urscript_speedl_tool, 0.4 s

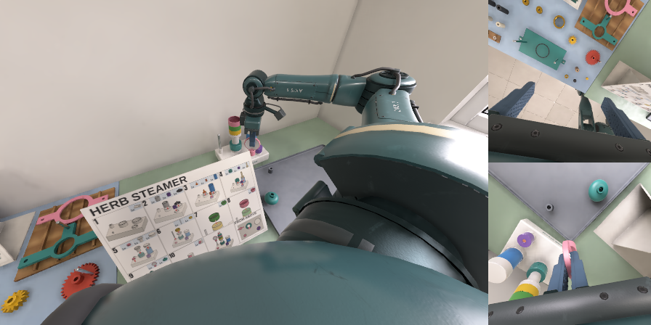R 32 383 480, -1 100 0, -16 0 -99, 7. L -547 143 -32, 0 100 0, 73 0 68, 110. Base. Head -43 46. Camera 590, 0 72 70, 100 0 0

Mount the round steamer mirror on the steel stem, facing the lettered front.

speedl(in_tool([-0.209, -0.099, -0.041, 0.00, -0.01, -0.89]), a=5) # right
rq_move(254) # right
speedl(in_tool([0.000, 0.000, 0.000, 0.00, 0.00, 0.00]), a=5) # left
rq_move(0) # left
set_base([0.000, 0.000, 0.000])
set_head([0.00, 0.00])
